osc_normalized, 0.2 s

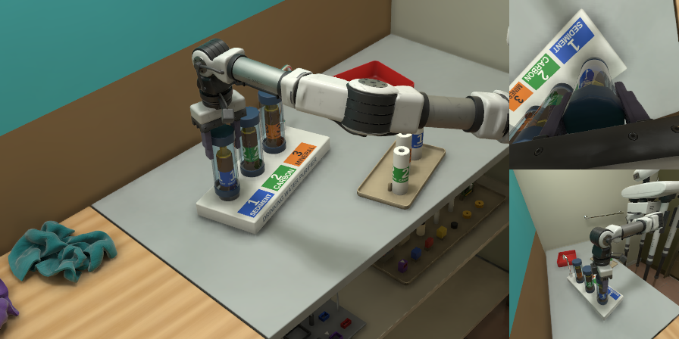R 793 348 1023, 1 0 -100, 23 97 0, 58. Base. Camera -278 1194 1949, 61 -53 -59, -70 -71 -8

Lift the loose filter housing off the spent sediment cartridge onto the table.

[0.000, 0.000, 0.028, 0.000, 0.000, 0.000, 0.13, 0.000, 0.000, 0.000]
